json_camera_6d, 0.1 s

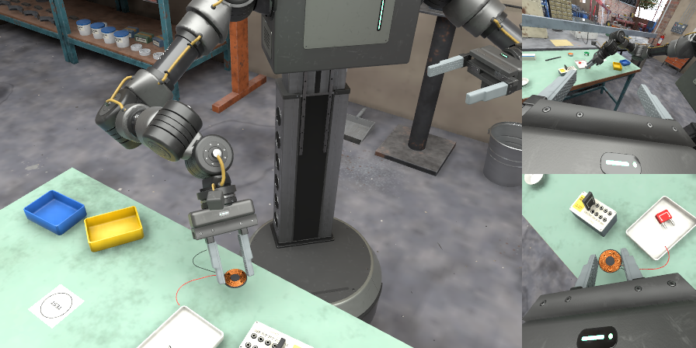R -46 173 824, 22 97 -3, -94 21 -28, 42. L 360 -171 881, -94 31 -14, -30 -57 77, 110. Camera 715, 0 -79 -61
{"right": {"position": [-0.046, 0.173, 0.824], "rotation": [0.265, -0.088, -0.960, -0.938, 0.208, -0.278], "gripper": 0.042}, "left": {"position": [0.360, -0.171, 0.881], "rotation": [-0.159, -0.762, -0.628, -0.297, -0.570, 0.766], "gripper": 0.110}}

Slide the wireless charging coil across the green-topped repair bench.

{"right": {"position": [0.008, 0.184, 0.830], "rotation": [0.296, -0.099, -0.950, -0.918, 0.244, -0.312], "gripper": 0.036}, "left": {"position": [0.360, -0.171, 0.881], "rotation": [-0.159, -0.762, -0.628, -0.296, -0.570, 0.767], "gripper": 0.110}}
